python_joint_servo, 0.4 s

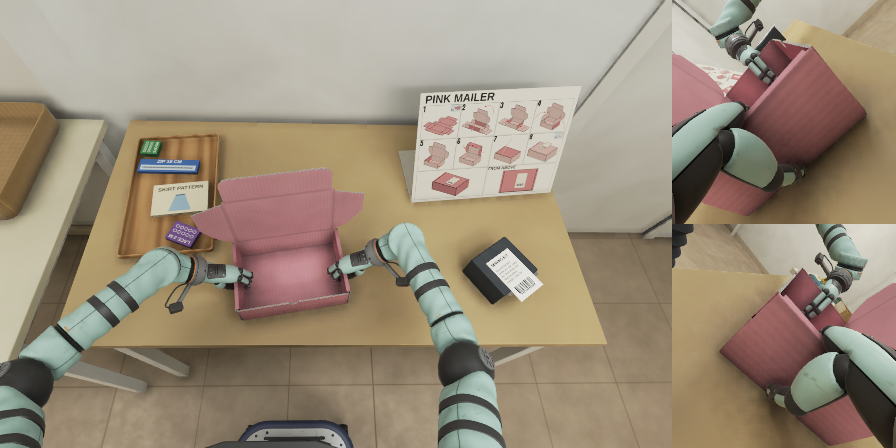R joints 49 29 -34 52 123 -91 -62, 523 -138 19, -2 21 -98, -12 97 21, 7, tips 13 31 102, 17 48 103, 4 52 103. L joints 45 41 -51 77 116 -56 -47, 500 112 19, 4 -22 -98, -20 96 -22, 14, tips 13 -26 104, 17 -53 105, 4 -52 105. Torso joints 281. Base. Camera 178 -86 897, 49 -4 -87, -1 -100 4
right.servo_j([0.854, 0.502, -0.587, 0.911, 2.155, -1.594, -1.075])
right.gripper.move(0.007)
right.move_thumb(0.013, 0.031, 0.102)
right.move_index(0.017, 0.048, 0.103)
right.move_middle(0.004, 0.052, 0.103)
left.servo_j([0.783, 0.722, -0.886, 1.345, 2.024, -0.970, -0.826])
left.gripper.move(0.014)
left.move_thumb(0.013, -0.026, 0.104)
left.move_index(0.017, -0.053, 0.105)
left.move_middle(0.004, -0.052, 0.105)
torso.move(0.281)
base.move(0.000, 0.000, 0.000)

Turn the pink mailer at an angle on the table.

right.servo_j([0.859, 0.519, -0.620, 0.971, 2.110, -1.586, -1.011])
right.gripper.move(0.000)
right.move_thumb(0.014, 0.038, 0.100)
right.move_index(0.017, 0.045, 0.102)
left.servo_j([0.818, 0.737, -0.929, 1.369, 1.967, -0.973, -0.741])
left.gripper.move(0.010)
left.move_thumb(0.013, -0.024, 0.105)
left.move_index(0.017, -0.045, 0.105)
left.move_middle(0.004, -0.047, 0.105)
